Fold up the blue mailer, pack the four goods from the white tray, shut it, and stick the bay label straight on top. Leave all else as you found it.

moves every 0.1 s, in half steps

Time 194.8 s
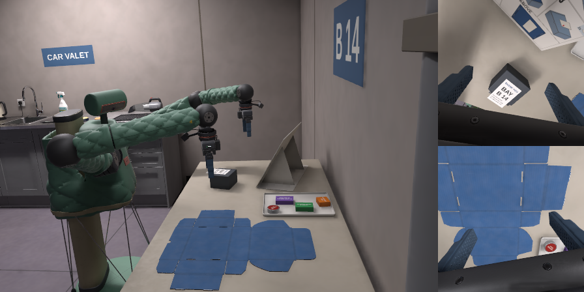C514 R482609579500600500489500599110e360569548 L527606718500600500511500401110e456569822

R497496501 L497496501
R497494501 L497494501
R495488503e512490502 L497488503e507500485
R495480503e512482502 L497480503e506492487
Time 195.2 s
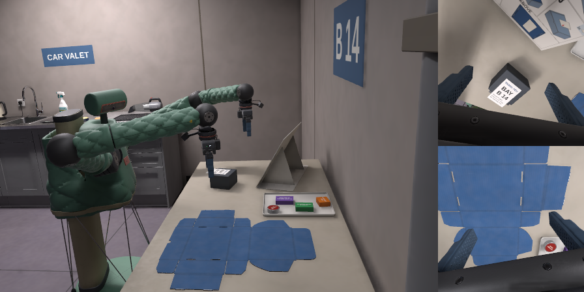C514 R482608579500600500489500599110e360569548 L527605718500600500511500401110e456568822

R495470503e512472502 L497472503e507482485
R497464501e514466503 L497466503e507476485
R497456501e514458503 L497458501e508468484
R497450501e514452503 L497450501e506462483
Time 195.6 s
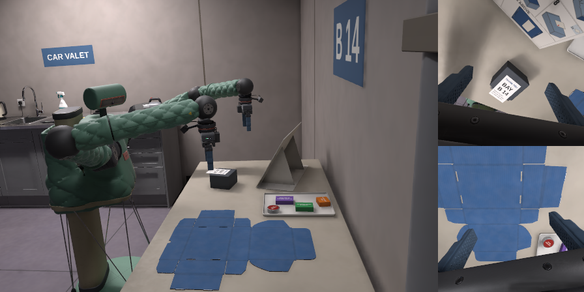C514 R482600579500600500489500599110e360562548 L527597718500600500511500401110e456562823

R497446503e513450504 L497444501e506460483
R497444503e513448504 L497442503e506460483
R496446501e513450504 L497446503e506462483
R496452501e514454503 L497454503e508466484
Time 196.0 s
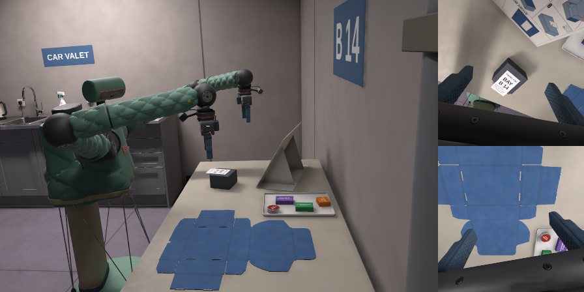C514 R482590579500600500489500599110e360551549 L527587719500600500511500401110e456551822

R497456501e514456503 L497456501e508466484
R497454503e514454503 L497454501e508464484
R495452503e514454503 L497454501e508464484
R495450503e514450503 L497452503e508462484
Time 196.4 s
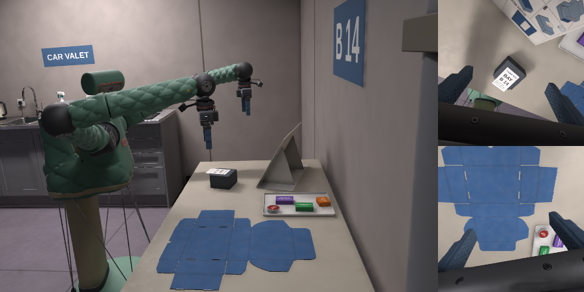C514 R482580579500600500489500599110e360542548 L527577718500600500511500401110e456542822

R497450501e514450503 L497450503e508462484
R497450501e514450503 L497450503e506462483
R497448501e513450504 L497450501e506462481
R495452503e514454503 L497454501e506466483
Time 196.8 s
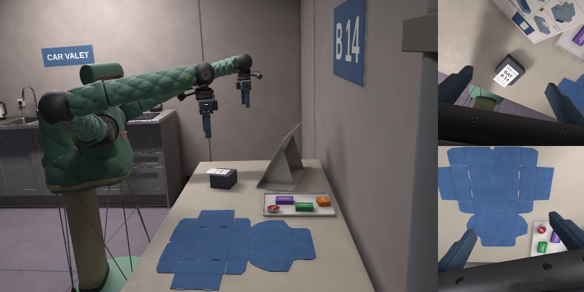C514 R482570579500600500489500599110e360532549 L527567718500600500511500401110e456532822

R495456503e514456503 L497456501e508466484
R495454503e514454503 L497454503e508466484
R497454503e516454503 L497454503e508466484
R497452503e516452503 L497454503e506464483
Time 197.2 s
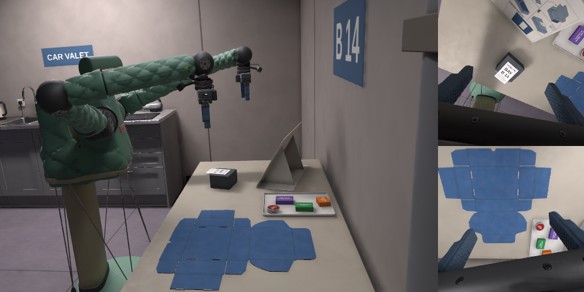C514 R482561579500600500489500599110e359524548 L527558718500600500511500401110e456524822

R497452501e516452503 L497452503e506464481
R496454501e514454503 L497454503e506466481
R495454503e514456503 L497456501e508468482
R495452503e514452503 L497454501e508464482
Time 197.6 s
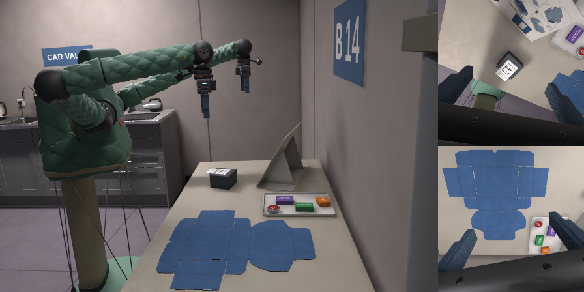C514 R482552579500600500489500599110e359515548 L527549718500600500511500401110e456514823

R495452503e516450503 L497452503e508462482
R495452503e516450503 L497452503e506464483
R497450501e516450503 L497452503e506464481
R497452501e516452503 L495452503e506464481
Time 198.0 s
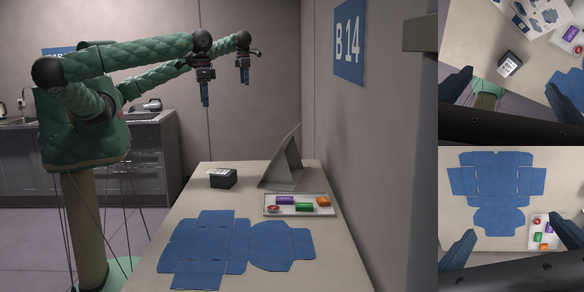C514 R482543579500600500489500599110e359505548 L527540718500600500511500401110e456505823

R495456503e516454503 L495454503e506466481
R495454503e516454503 L497454501e507466479
R495456503e516456503 L497458501e509468480
R497460503e516456503 L497462503e508470482
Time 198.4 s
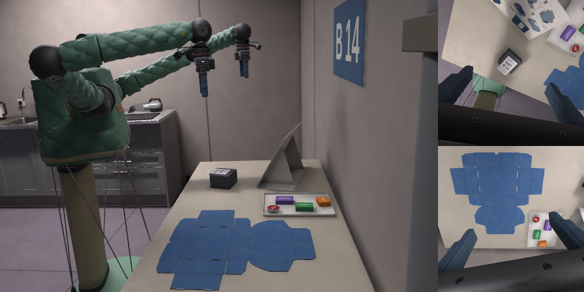C514 R482534579500600500489500599110e359496548 L527531718500600500511500401110e456496823

R497466503e516460501 L497466503e510472484
R495474503e516470501 L497474503e508482482
R496484501e516482503 L497484501e508494482
hold
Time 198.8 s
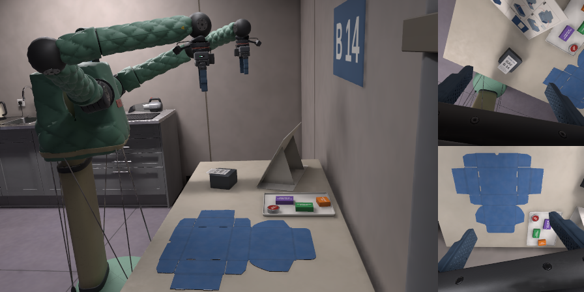C514 R482530579500600500489500599110e359491548 L527527719500600500511500401110e456490823

hold
hold
hold
hold
B500499500
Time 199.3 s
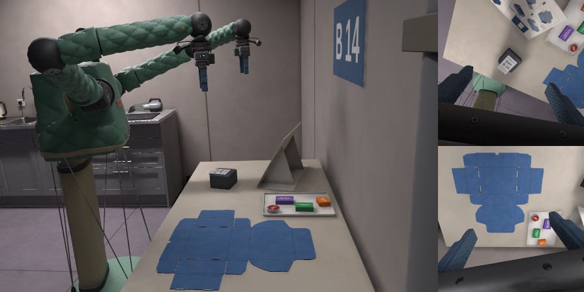C514 R482530579500600500489500599110e359490548 L527527718500600500511500401110e456490823

L495496503 B500497499
B500494498
B499490498
B499487497
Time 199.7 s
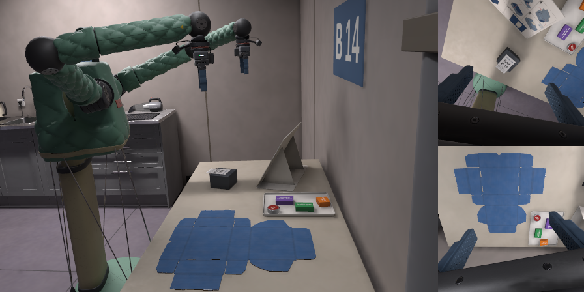C514 R482530575500600500490500599110e359491545 L527527714500600500510500401110e456490820

B499484496
B499481495
B499478495
B498475494
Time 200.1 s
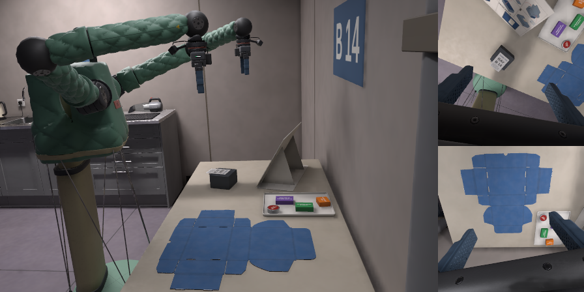C514 R480530564500600500491500600110e356491537 L527527703500600500509500400110e458490810

B498473494
B498470493
B498468492
B498466492
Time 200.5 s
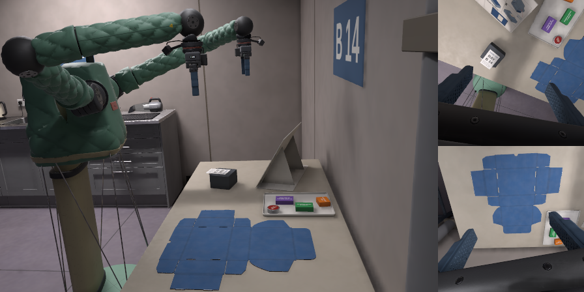C514 R477530550500600500493500600110e353491524 L527527688500600500507500400110e460490795

B498463491
B497461491
B497459490
B497458490
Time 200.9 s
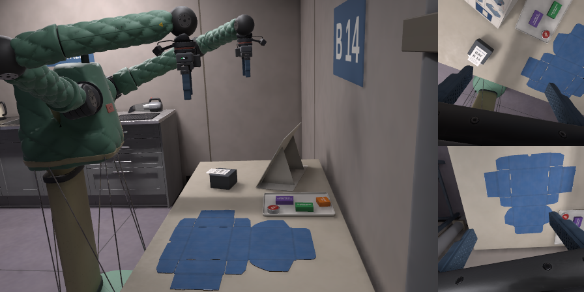C514 R472530527500600500496500600110e348491507 L526527663500600500504500400110e462490775

B497456489
B497456490
R496494505 B497454489
B497453489
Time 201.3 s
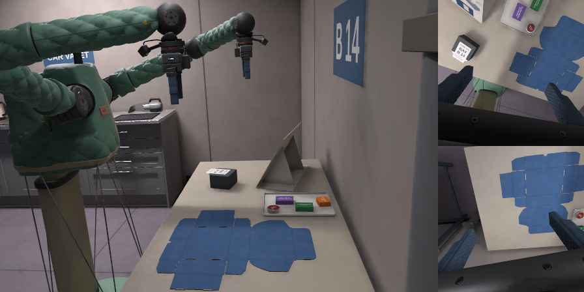C514 R466530503500600500499500600110e341490487 L525527638500600500501500400110e464490752

B497453489
B497452488
B497452488
B497452488
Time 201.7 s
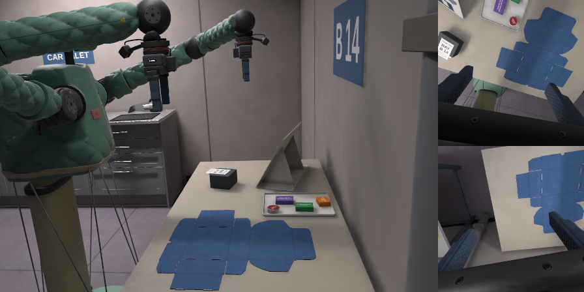C514 R459530478500600500503500600110e334490467 L522527610500600500497500400110e465490727

B497453489
B497453489
B497455489
B497455489
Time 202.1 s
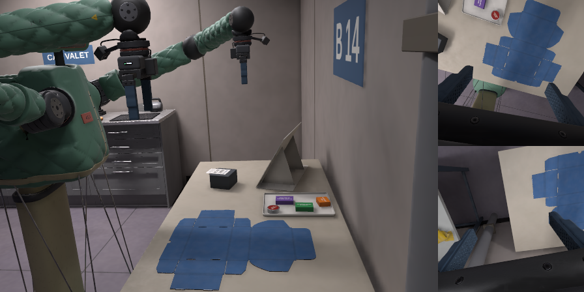C514 R451530454500600500506500600110e326490446 L519527584500600500494500400110e466490702

B497456490
B497457490
B497458490
B497459490
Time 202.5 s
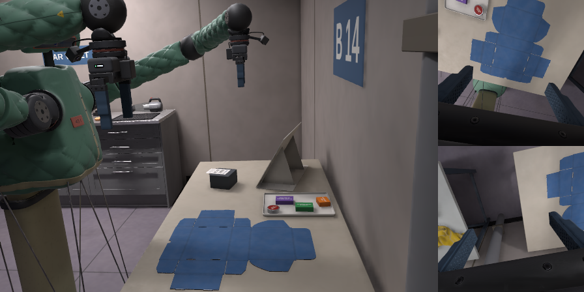C514 R444530432500600500509500600110e318490428 L515527560500600500491500400110e465490680

B497461491
B498464491
B498467492
B498469493
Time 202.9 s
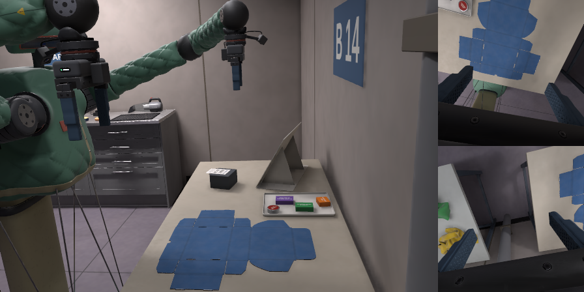C514 R437530416500600500511500599110e311490413 L511527542500600501489501401110e465490661

B498471494
B499474494
B499476494
B499479495
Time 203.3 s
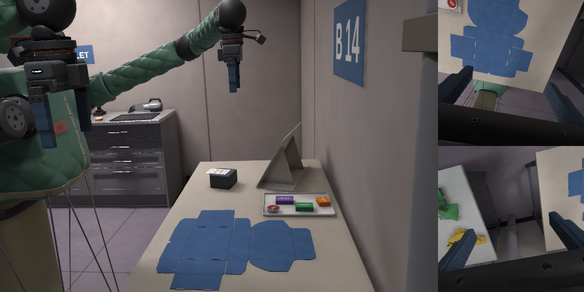C514 R432530403500600500513500599110e305490402 L509527528500600500487500401110e464490647

B498482496
L498496506 B499485496
B499489497
B499492498
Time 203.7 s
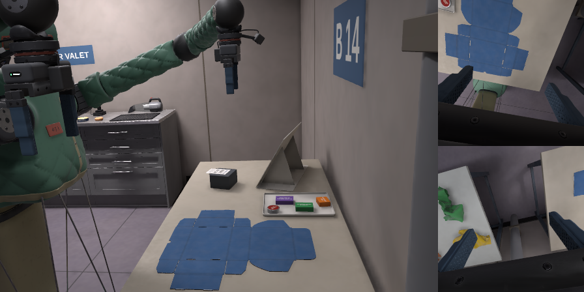C514 R428530394500600500514500599110e302490396 L506527519500600501486501401110e463490639

B500495499
hold
hold
hold
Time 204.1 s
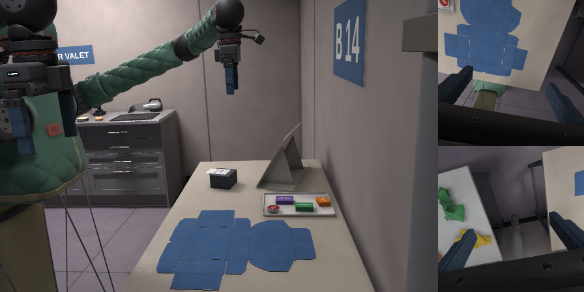C514 R428530394500600500514500599110e302490394 L507527518500600500486500401110e463490637

hold
hold
R491538495502490501500 L502526518501516498500
R489582490504478501500 L513558538501534498500
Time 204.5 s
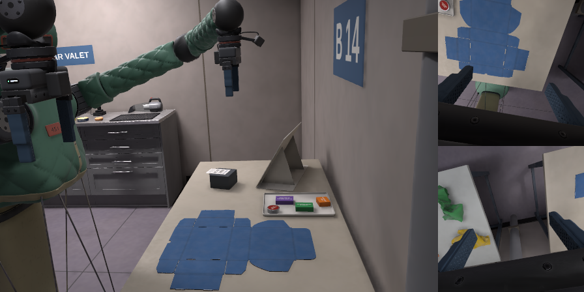C514 R428532393500600500512500599110e301492394 L507528519500600501482501402110e463491638

R490634492508464501500e509600467 L520596560503550499500e521564537
R495660503510454501500e512604470 L521616570503564499500e521570549
R501676523511446499500e522602474 L514628578504570499500e517576556
R509666543511444499500e533600477 L507624580504570499500e514580558
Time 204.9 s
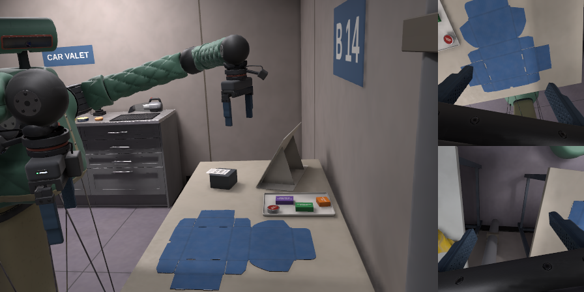C514 R428569394498600508475491597110e301511388 L511555534502600503437503422110e467504652

R515656562509442497500e546628475 L497616577504568499500e509572554
R520642572509442497500 L491608571504566499500
R523624577508446496500 L485600563502560501500
R524610580508450496500 L483592557502556501500
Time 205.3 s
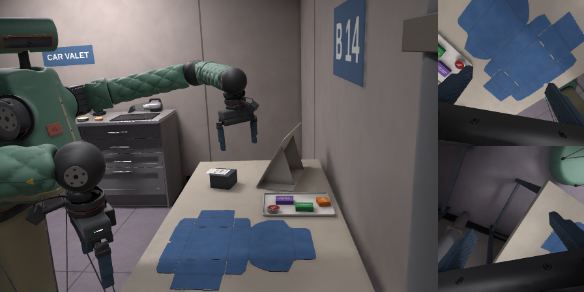C514 R433596407495599513442487580110e309535385 L510576547504600504411505455110e468518666

R528598587506450494500 L481586555504554501500e498550537
R533602610507440492500 L473596563504560501500e495548540
R538604631508432490500 L464606570503568503500e491556552
R539598646508426490500 L456608574501572503500e488558555
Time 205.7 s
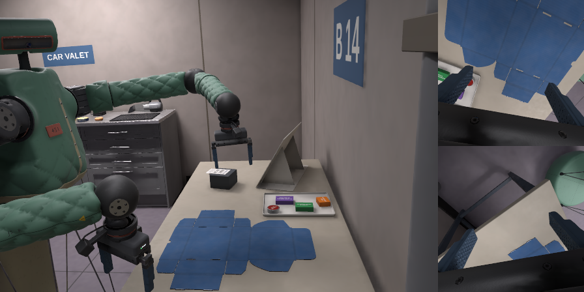C514 R441621433494598517410487542110e321572388 L504600561504600504400504504110e466528679

R539586654506424489500 L450604574501572503500
R534580663504420487500 L442604571501574503500
R527568663503420484500 L435598567501574503500
R518560664503418484500 L427594566501576503500
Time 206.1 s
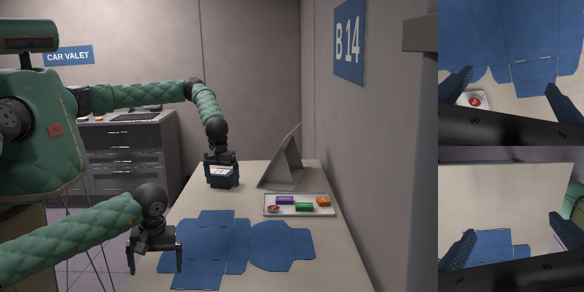C514 R448638467493599516401496485110e338598399 L492622576504600503417502555110e461539694

R511554668501414485500 L418594567501578504500e473542554
R503546668499408485500 L409590569499580504500e469532559
R496540663498406482500 L406584567497582503500e466534556
R486536656497404484500 L396580564497582503500e463538559
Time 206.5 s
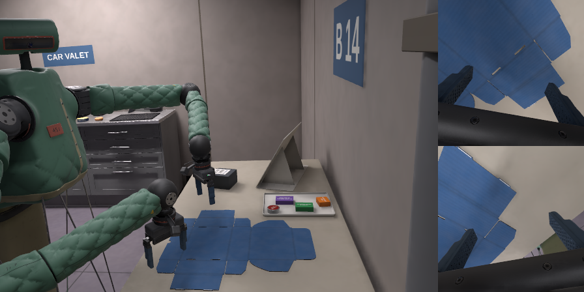C514 R449648502496599511434505425110e356613412 L473641590503600500463501593110e454546708

R478528640495406484500 L395568560497580503500e466526552
R476524604494424487500 L412552548497564503500
R479514575495440490500 L429534535495550503500
R483508545497460495500 L451522521497534501500
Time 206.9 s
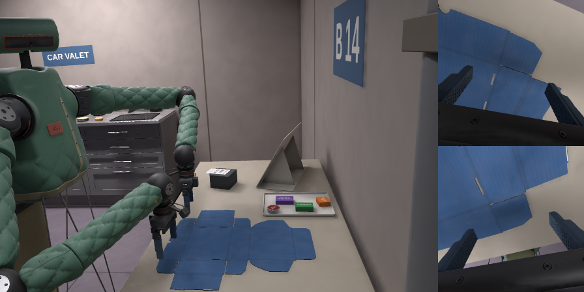C514 R445652521500600505476505403110e367618421 L457651599500600496502504600110e447551718

R487506525499476497500 L468512513497522501500
R492502510499488497500 L485504506
L493498502500502500500
hold
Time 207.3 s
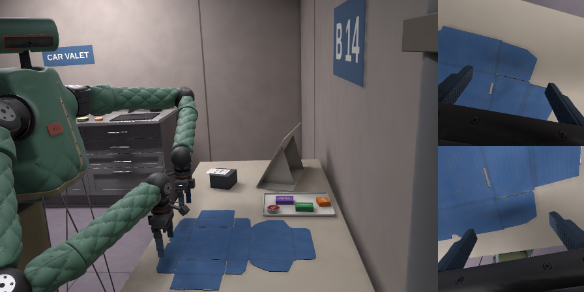C514 R443653525501600504488504401110e369619423 L453653601500600495512505599110e445552720

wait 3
R498496499
L498496499
R496496499
hold
hold
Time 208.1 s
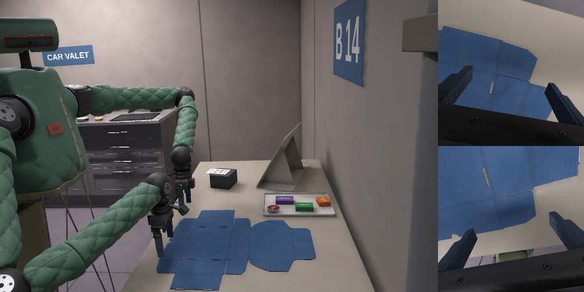C514 R443653525501600504488504401110e369619422 L453653601500600495512505599110e445551720

hold
R499538502 L497538501
R499578502 L497578501
R497582503e480530514 L496582501e510544476
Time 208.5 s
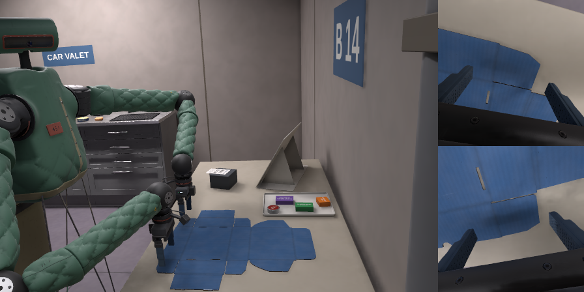C514 R443663525501600504488504401110e367621423 L453663601499600496512504599110e445556719

R497560501 L499560497
R497536501 L499536497
R497520501 L498520499
hold
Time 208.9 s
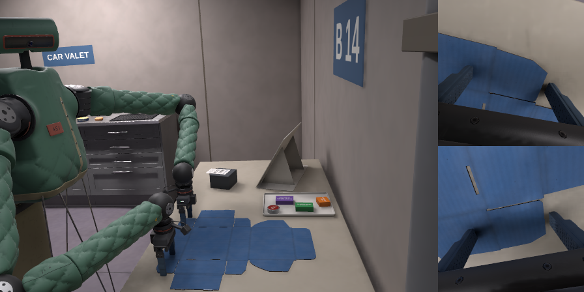C514 R443670525501600504488504401110e365624424 L453670600500600496512504599110e446560716

hold
hold
R499498504502502501500 L497498497
R500496506 L496496494
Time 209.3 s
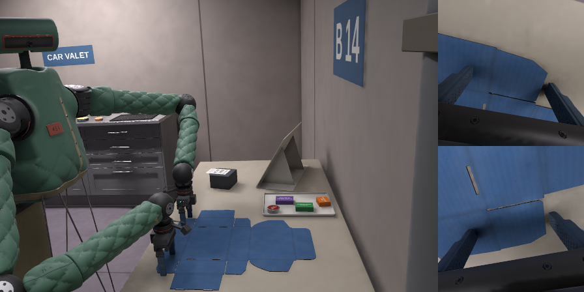C514 R443670526501600504488504401110e365624425 L453670600500600496512504599110e447561716

R499496510 L495496490
R499496510 L497496491
R499496510 L497496491
R499496508 L497496491
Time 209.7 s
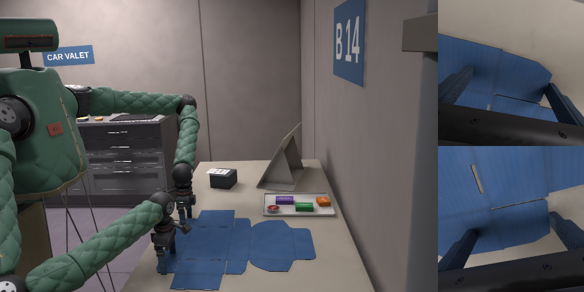C514 R443670527501600504487504401110e366625426 L452670599500600496512504599110e447561715

R499494508 L496494492
R499490508 L496490492
R499484510 L496484492
R499478510 L497478491
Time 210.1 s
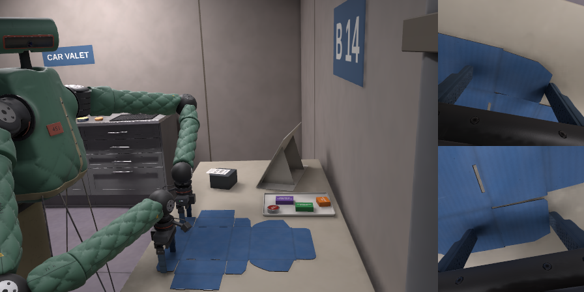C514 R444668527501600503487503401110e366624426 L452669598500600497512503599110e448560714

R500472513 L498472489
R499468515 L496468486
R499466521 L496464482
R501466523 L495466477
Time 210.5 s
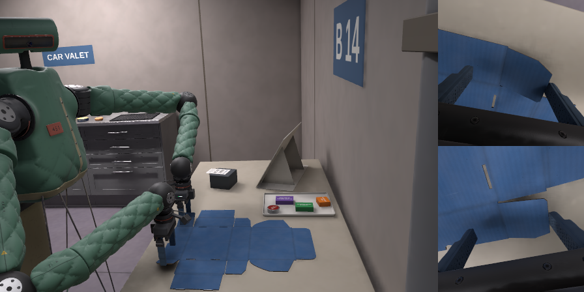C514 R444663528500600503487503401110e369623426 L452663597500600497512503599110e448558714

R502468526 L496468475
R501474523507500498500 L495472477494502500500
R498480499520500498500 L497478501480502502500
R494486475533498496500 L502486526467500504500e443496582
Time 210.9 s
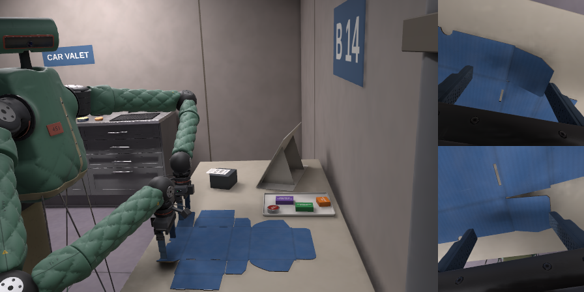C514 R444657530501599510487510401110e370623426 L452657596499599490512510599110e448556716

R492506468535498495500 L501508536463500504500e431512586
R492524474535500495500e421498465 L499524527465500503500e438524570
R495532484535500495500 L499532516465500503500e449526552
R498524493534500494500 L502522507465500503500e455526540
